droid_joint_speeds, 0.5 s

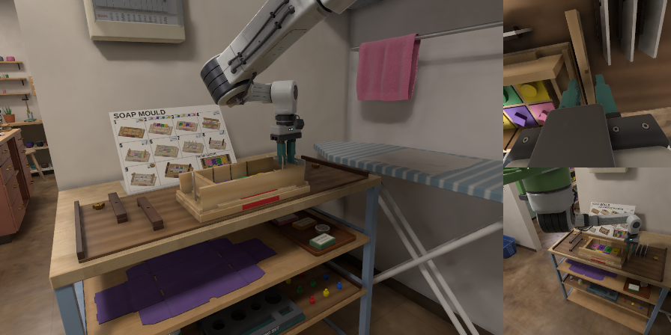R joints -25 60 88 79 -60 -86 -56, 800 -185 920, 0 0 -100, 2 -100 0, 27. Torso joints 569. Base. Camera 25 407 1162, 83 -49 -26, -51 -86 -5

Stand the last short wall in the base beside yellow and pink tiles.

[0.02, -0.05, 0.01, -0.07, 0.04, 0.05, 0.04, 0.99, 0.000, 0.000, 0.000, 0.000]
